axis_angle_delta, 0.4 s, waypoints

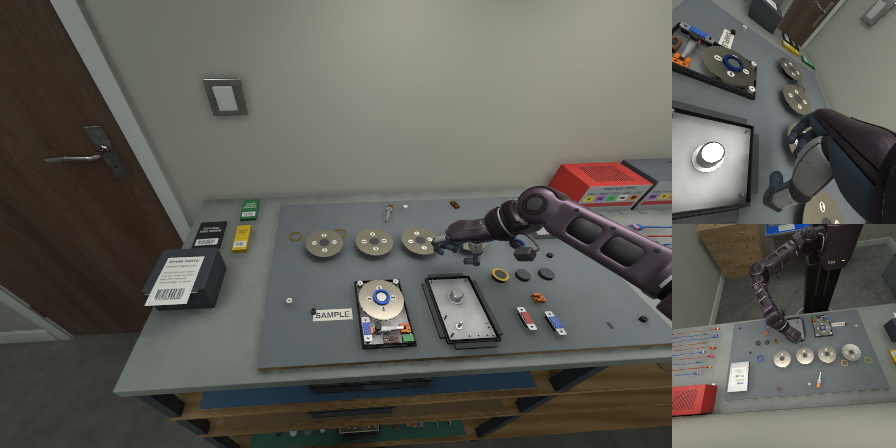R 513 -282 899, 0 0 -100, 51 86 0, 25, tips 13 13 90, 13 66 91, 5 37 62, -8 33 55, -18 33 50. Base. Camera 134 -7 1368, 73 -3 -68, -5 -100 0

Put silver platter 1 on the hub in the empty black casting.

position: 6.0 1.9 -0.7; rotation: 0.02 0.02 -1.00 11.9; gripper: 2.6; thumb: 0.0 0.0 0.0; index: 0.1 0.0 0.0; middle: 0.0 0.0 0.0; ring: 0.0 0.0 0.0; little: 0.0 0.0 0.0
